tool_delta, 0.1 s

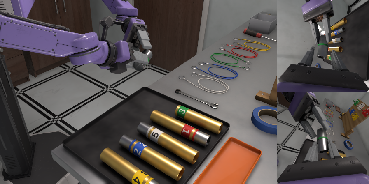R -1 357 695, 63 48 61, 76 -55 -35, 35. L 13 357 750, 28 30 -91, -34 92 20, 56. Camera 553, 0 56 83, 100 0 0

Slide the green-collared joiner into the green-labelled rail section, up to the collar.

R501500500500500500490 L500500507500500500500
